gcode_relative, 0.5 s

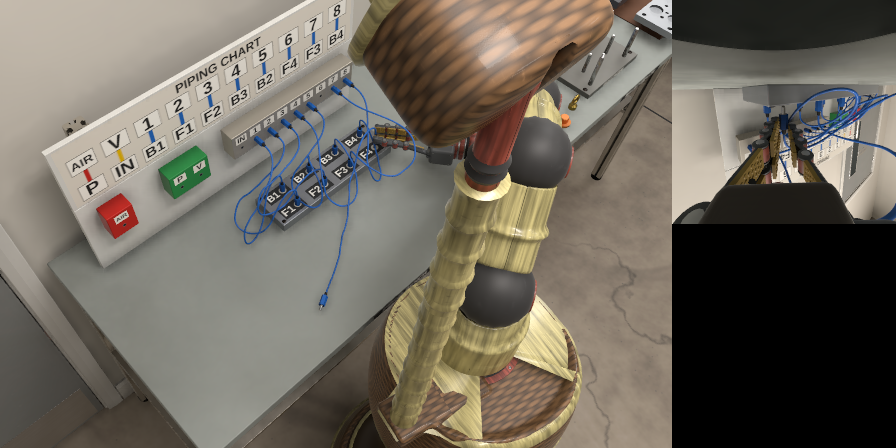R 600 -172 71, 66 75 -5, -75 66 -2, 12. Base. Camera -272 497 1287, 48 -30 -83, -50 -86 2

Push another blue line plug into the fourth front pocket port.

G91 G1 X-0.7 Y0.5 Z-18.3 A-0.1 B-0.4 C0.1 S0.5
